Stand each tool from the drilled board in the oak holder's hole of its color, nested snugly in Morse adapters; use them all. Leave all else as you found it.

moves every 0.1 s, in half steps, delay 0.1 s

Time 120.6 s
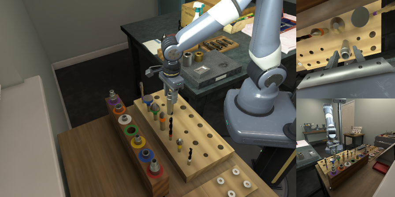C542 R514648410498600499455500589047e580535414

R502502501
hold
R502498501500500500474
hold
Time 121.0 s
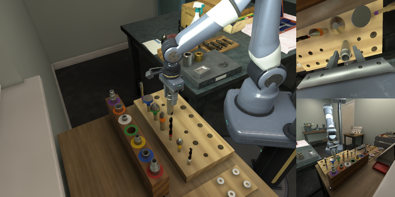C542 R514649410498600499455500589047e579536414

hold
hold
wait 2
R500478500
R500452500
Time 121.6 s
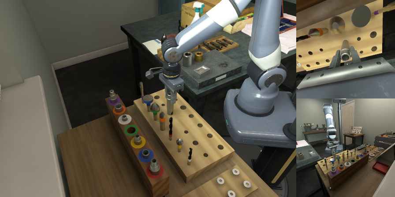C542 R514649410498600499455500589032e579535414

R500420500
R498394499
R491384492
R484390485
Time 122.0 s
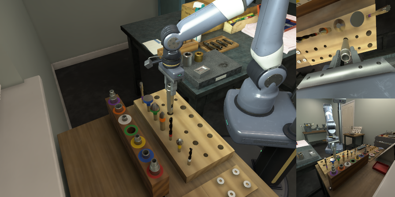C542 R513631409499600499455500589032e590533415

R473398476
R463408465
R448436448
R432466436
